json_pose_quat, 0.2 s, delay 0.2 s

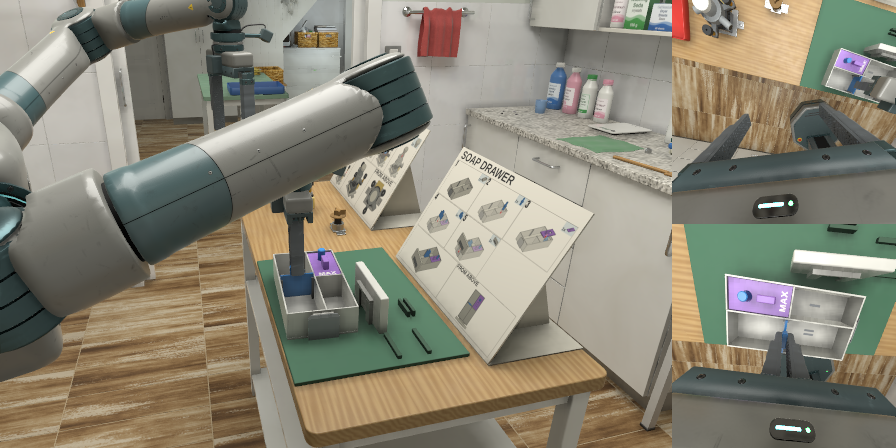R 557 9 85, 1 0 -100, -42 -91 0, 9. L 572 279 303, 0 0 -100, 0 -100 0, 128. Camera 64 -763 565, 56 73 -39, 80 -60 1
{"right": {"position": [0.557, 0.009, 0.085], "rotation": [0.002, 0.976, -0.217, 0.003], "gripper": 0.009}, "left": {"position": [0.572, 0.279, 0.303], "rotation": [0.000, 1.000, 0.000, -0.001], "gripper": 0.128}}

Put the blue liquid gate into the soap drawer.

{"right": {"position": [0.557, 0.009, 0.077], "rotation": [0.003, 0.976, -0.218, 0.003], "gripper": 0.000}, "left": {"position": [0.572, 0.278, 0.303], "rotation": [0.000, 1.000, 0.000, 0.000]}}
